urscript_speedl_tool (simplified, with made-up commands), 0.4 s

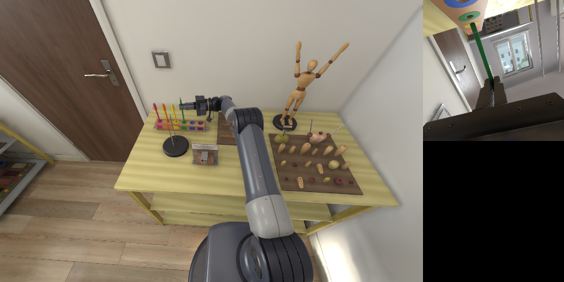R -151 505 651, -99 0 -12, 12 0 -99, 6. Base. Head 4 50. Camera 662, 0 77 64, 100 0 0

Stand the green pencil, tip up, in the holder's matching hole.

speedl(in_tool([0.013, 0.003, 0.003, 0.02, -0.02, 0.00]), a=5)
rq_move(254)
set_base([0.000, 0.000, 0.000])
set_head([0.00, 0.00])
